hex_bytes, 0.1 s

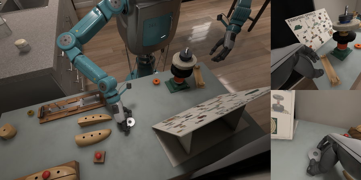R -59 657 296, 45 89 -3, -7 0 -100, 26, tips 16 19 107, 16 76 108, 6 44 64. L 400 530 618, -46 89 0, 0 0 100, 33, tips 15 -23 124, 23 -71 125, 7 -71 125. Base. Camera 661, -4 80 60, 100 5 0

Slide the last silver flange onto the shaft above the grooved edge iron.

83A7EE7BA800800800E0980080080080080080080080D7F9800800800800800800A67800800800800800800800800800800800800
